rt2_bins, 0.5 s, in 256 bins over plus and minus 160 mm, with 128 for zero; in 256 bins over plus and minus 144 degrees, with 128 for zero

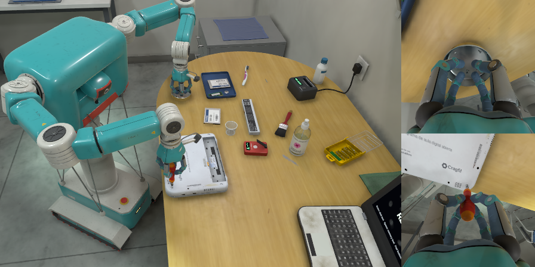R 571 -204 876, 0 -1 -100, 15 -99 1, 17, tips 0 -16 122, 14 0 122, 0 14 122, -16 0 122. L 332 292 775, 0 0 -100, 58 -82 0, 22, tips 0 17 123, 18 0 123, 0 -18 123, -18 0 123. Base. Camera 921 -764 1674, -30 65 -69, 90 44 3

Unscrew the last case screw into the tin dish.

0 127 130 128 128 127 183 251 128 130 124 125 128 122 128 128 130 131 127 122 128 128 128 128 128 128 211 128 128 128 128 128 128 128 128 128 128 128 128 128 128 128
